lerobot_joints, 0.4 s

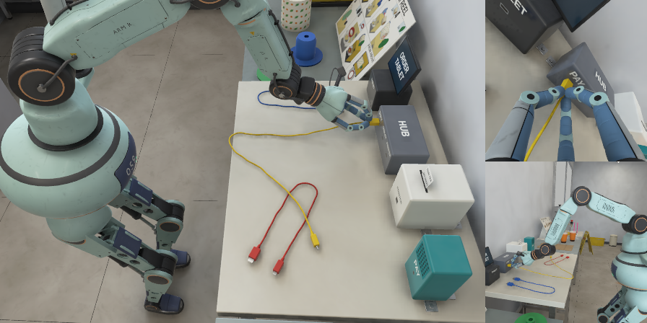R joints -17 56 94 31 -42 50, 687 143 56, 88 -6 -48, 13 -92 36, 3, tips 0 -11 146, 5 3 145, -10 6 146. Torso joints 281. Base. Camera 435 -619 812, -7 63 -78, 100 5 -5
{"j1.pos": -17.3, "j2.pos": 56.2, "j3.pos": 94.0, "j4.pos": 30.5, "j5.pos": -41.8, "j6.pos": 50.3, "grip.pos": 2, "thumb_x.pos": 0.0, "thumb_y.pos": -10.8, "thumb_z.pos": 146.2, "index_x.pos": 5.4, "index_y.pos": 3.3, "index_z.pos": 144.8, "middle_x.pos": -10.3, "middle_y.pos": 5.6, "middle_z.pos": 146.4, "t1.pos": 280.6, "forward.pos": 0.0, "left.pos": 0.0, "turn_left.pos": 0.0}

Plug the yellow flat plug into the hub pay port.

{"j1.pos": -17.5, "j2.pos": 56.0, "j3.pos": 95.6, "j4.pos": 29.4, "j5.pos": -44.2, "j6.pos": 51.9, "grip.pos": 0, "thumb_x.pos": 0.0, "thumb_y.pos": -6.2, "thumb_z.pos": 144.2, "index_x.pos": 4.5, "index_y.pos": 3.0, "index_z.pos": 144.4, "middle_x.pos": -4.3, "middle_y.pos": 2.6, "middle_z.pos": 144.4, "t1.pos": 281.0, "forward.pos": 1.0, "left.pos": 0.1, "turn_left.pos": 0.0}
